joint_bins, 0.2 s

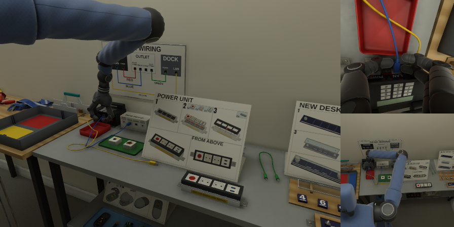R joints 87 20 -112 89 -56 4 66, 780 30 37, -3 22 -98, -3 98 22, 17, tips 0 -21 158, 15 19 160, -15 19 160. Torso joints 798. Base. Camera -196 -862 593, 84 39 -38, 42 -91 0

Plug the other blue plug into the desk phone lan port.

131 129 128 130 127 129 130 29 128 128 128 128 128 128 128 127 128 124 128 128 128
